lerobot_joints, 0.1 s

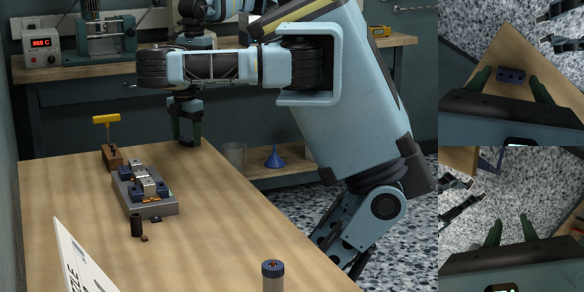R joints 136 55 -102 117 -77 90 -5, 442 -257 165, 0 -1 -100, 91 -42 0, 39. L joints 116 11 -102 102 -92 78 -32, 416 -16 21, 0 0 -100, -83 55 0, 82. Torso joints 417. Base. Camera -73 1671 587, 21 -92 -32, -98 -21 -4
{"right_j1.pos": 136.0, "right_j2.pos": 55.1, "right_j3.pos": -101.6, "right_j4.pos": 116.6, "right_j5.pos": -77.5, "right_j6.pos": 89.9, "right_j7.pos": -4.7, "right_grip.pos": 35, "left_j1.pos": 115.6, "left_j2.pos": 10.7, "left_j3.pos": -102.1, "left_j4.pos": 101.9, "left_j5.pos": -92.5, "left_j6.pos": 78.0, "left_j7.pos": -32.3, "left_grip.pos": 74, "t1.pos": 416.7, "forward.pos": 0.0, "left.pos": 0.0, "turn_left.pos": 0.0}

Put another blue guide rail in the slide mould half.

{"right_j1.pos": 136.0, "right_j2.pos": 55.1, "right_j3.pos": -101.6, "right_j4.pos": 116.6, "right_j5.pos": -77.5, "right_j6.pos": 89.9, "right_j7.pos": -4.7, "right_grip.pos": 35, "left_j1.pos": 115.6, "left_j2.pos": 10.7, "left_j3.pos": -102.1, "left_j4.pos": 101.8, "left_j5.pos": -92.5, "left_j6.pos": 78.0, "left_j7.pos": -32.3, "left_grip.pos": 38, "t1.pos": 416.8, "forward.pos": 0.0, "left.pos": 0.1, "turn_left.pos": 0.0}
